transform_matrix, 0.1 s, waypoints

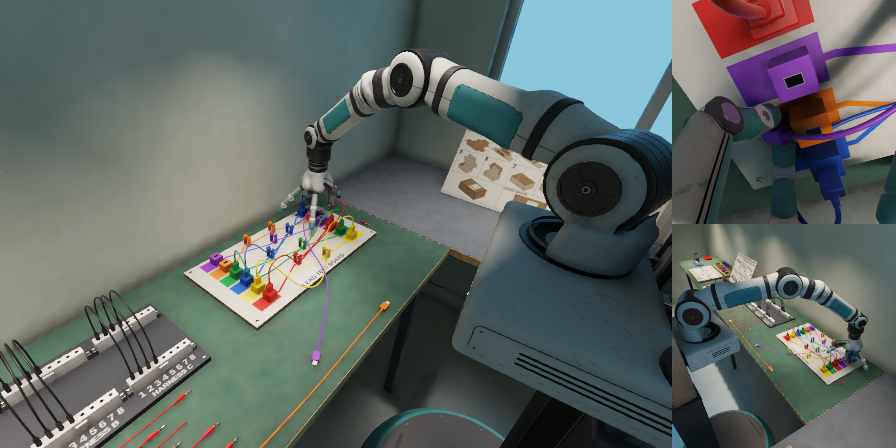R 695 -286 793, 1 0 -100, 99 17 1, 82, tips 0 -18 147, 111 -36 130, 69 95 129, -7 9 149, -112 -36 129. Base. Camera 162 532 1367, 41 -74 -54, -85 -52 7
matrix: -0.172 0.985 0.006 0.695 0.985 0.172 -0.002 -0.286 -0.002 0.005 -1.000 0.793; gripper: 0.082; thumb: 0.000 -0.018 0.147; index: 0.111 -0.036 0.130; middle: 0.069 0.095 0.129; ring: -0.007 0.009 0.149; little: -0.112 -0.036 0.129
base: 0.000 0.000 0.000

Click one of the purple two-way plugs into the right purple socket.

matrix: -0.120 0.993 0.004 0.696 0.993 0.120 -0.001 -0.287 -0.002 0.004 -1.000 0.798; gripper: 0.068; thumb: 0.000 -0.011 0.144; ring: -0.005 0.004 0.147; little: -0.110 -0.036 0.130
